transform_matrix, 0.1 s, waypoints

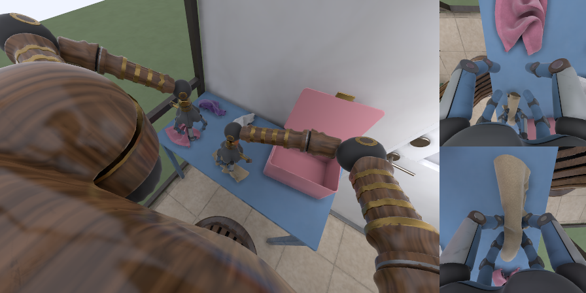R 445 232 870, -4 0 -100, -68 73 3, 30, tips 0 -28 177, 25 1 176, 2 21 177, -29 -2 176. L 450 490 969, 0 0 -100, 70 71 0, 80, tips 0 50 179, 49 0 179, 0 -50 178, -50 0 179. Base. Head 35 58. Camera 92 46 1685, 43 30 -85, 57 -82 0
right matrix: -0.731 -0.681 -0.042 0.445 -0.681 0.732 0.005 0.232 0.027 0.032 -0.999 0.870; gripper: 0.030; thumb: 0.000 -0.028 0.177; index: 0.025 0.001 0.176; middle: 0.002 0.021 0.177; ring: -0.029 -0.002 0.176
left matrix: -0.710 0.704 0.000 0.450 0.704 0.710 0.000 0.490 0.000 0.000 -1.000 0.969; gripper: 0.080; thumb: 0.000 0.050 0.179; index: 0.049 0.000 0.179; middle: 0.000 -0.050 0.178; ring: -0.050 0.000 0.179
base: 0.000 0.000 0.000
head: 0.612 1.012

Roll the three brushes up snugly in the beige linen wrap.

right matrix: -0.732 -0.680 -0.038 0.445 -0.680 0.733 0.002 0.208 0.027 0.028 -0.999 0.870; gripper: 0.015; thumb: 0.000 -0.025 0.176; index: 0.020 0.000 0.175; middle: 0.000 0.015 0.174; ring: -0.025 0.000 0.175
left matrix: -0.710 0.704 0.000 0.450 0.704 0.710 0.000 0.490 0.001 0.000 -1.000 0.969; index: 0.049 0.000 0.178; middle: 0.000 -0.049 0.178; ring: -0.050 0.000 0.178
base: 0.001 0.000 0.000
head: 0.611 1.012
